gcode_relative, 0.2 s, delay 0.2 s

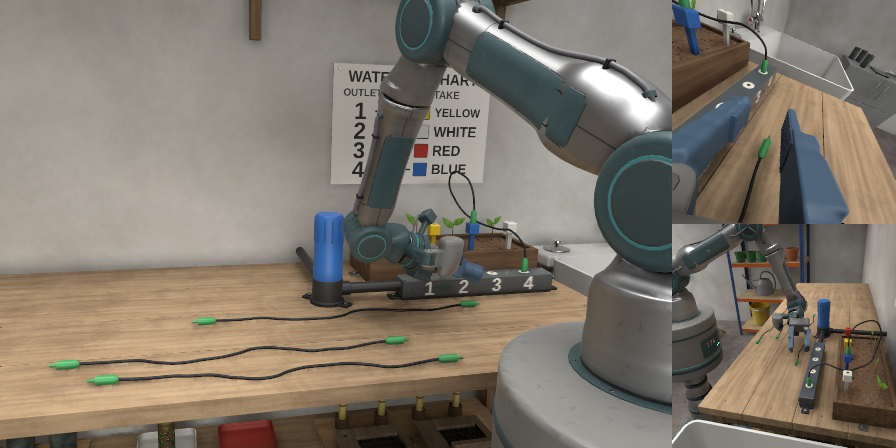R 582 -85 75, 12 -93 -36, -99 -14 3, 42. Base. Camera -401 451 405, 94 -25 -22, -25 -97 3

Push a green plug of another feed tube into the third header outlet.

G91 G1 X0.2 Y3.4 Z-8.1 A-0.5 B-0.2 C0.8 S42.1
